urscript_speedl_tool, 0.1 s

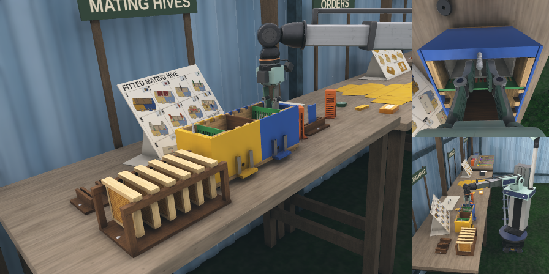R 186 275 1065, 1 100 0, 67 0 -74, 18. Camera 408, -3 31 95, 100 10 0

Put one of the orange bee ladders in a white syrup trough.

speedl(in_tool([0.058, 0.013, -0.117, 0.00, 0.00, -0.42]), a=5)
rq_move(207)
